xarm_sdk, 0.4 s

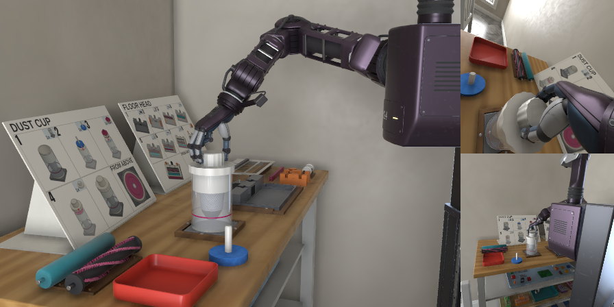R 477 -136 174, -1 -1 -100, 90 43 -1, 48, tips 14 8 105, 20 68 105, 5 69 105, -8 35 48, -18 34 44. Base. Camera 451 968 381, -1 -98 -18, -100 1 0
arm.set_servo_cartesian([476.9, -136.3, 173.5, -179.4, 0.4, 115.2])
arm.set_gripper_position(509)
arm.move_thumb(13.7, 7.6, 104.6)
arm.move_index(20.3, 68.1, 104.9)
arm.move_middle(5.1, 68.9, 105.0)
arm.move_ring(-8.4, 34.8, 47.9)
arm.move_little(-18.3, 34.5, 43.6)
base.move(0.0, 0.0, 0.0)

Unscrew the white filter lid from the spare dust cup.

arm.set_servo_cartesian([478.2, -136.9, 174.3, -180.2, 0.0, 146.6])
arm.set_gripper_position(351)
arm.move_thumb(14.0, 33.6, 100.4)
arm.move_index(19.1, 55.4, 103.1)
arm.move_middle(5.1, 55.4, 102.0)
arm.move_ring(-8.4, 34.9, 47.6)
arm.move_little(-18.0, 34.5, 43.6)
base.move(-0.1, 0.0, 0.0)
